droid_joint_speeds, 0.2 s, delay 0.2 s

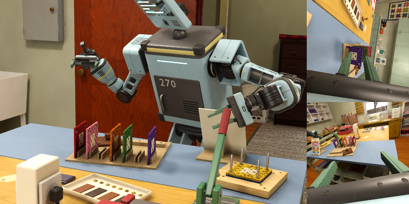R joints -5 33 81 123 -54 87 -41, 258 -479 260, 77 62 -17, 63 -78 1, 110. L joints 69 75 -41 78 -43 57 7, 575 462 187, 60 -70 -40, 6 -46 89, 30. Torso joints 438. Base. Camera 1864 1159 548, -79 -58 -20, -60 80 2

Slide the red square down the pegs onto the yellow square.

[0.00, 0.00, 0.00, 0.00, 0.00, 0.00, 0.00, 0.00, 0.52, -0.23, -0.41, 0.64, -1.43, -0.15, 1.36, 0.73, 0.000, 0.000, 0.000, 0.00]
